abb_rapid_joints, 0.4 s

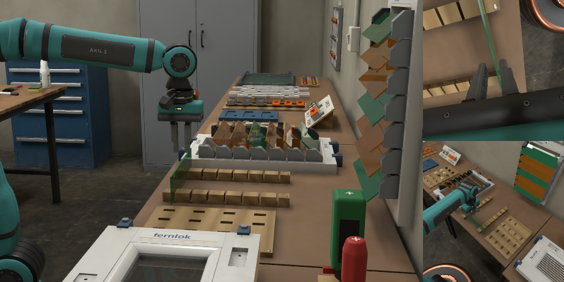R joints 3 -14 113 0 81 -76, 514 -26 113, 0 0 -100, -95 30 0, 20. Base. Camera 393 -1343 483, 14 96 -26, 99 -15 -1
MoveAbsJ [3.3,-13.7,112.6,0.1,80.9,-75.8], vmax, fine, tool0;
g_MoveTo 19.5;
Set_base [0.0,0.0,0.0];

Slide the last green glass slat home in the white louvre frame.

MoveAbsJ [3.3,-13.3,116.3,0.1,76.9,-75.7], vmax, fine, tool0;
Set_base [-0.1,-0.1,0.0];
